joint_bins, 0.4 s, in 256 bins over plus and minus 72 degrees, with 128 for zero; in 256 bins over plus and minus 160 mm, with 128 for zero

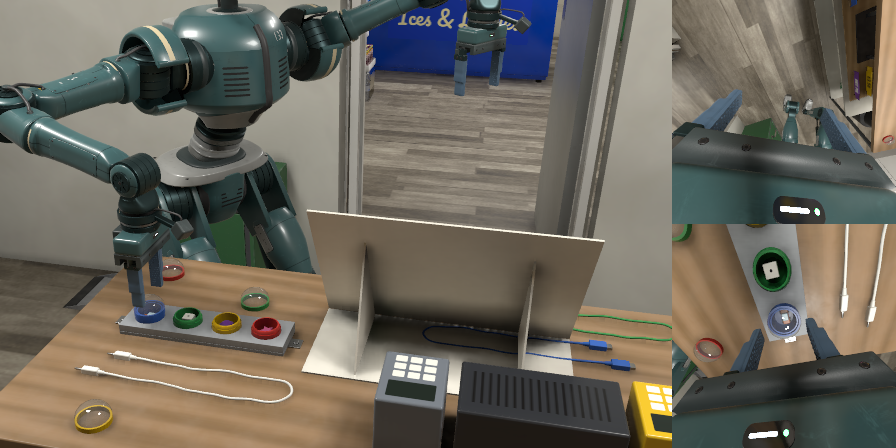R joints 77 82 -87 101 -94 81 -16, 395 -460 852, -1 -1 -100, 56 -83 0, 59. L joints 126 45 -113 81 -66 98 -147, 500 290 1095, 0 0 -100, 0 -100 0, 110. Torso joints 347. Base. Camera 1387 -964 1492, -65 62 -43, 69 73 1

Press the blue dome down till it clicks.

129 128 129 129 128 129 128 137 128 128 128 128 128 128 128 255 128 128 128 128
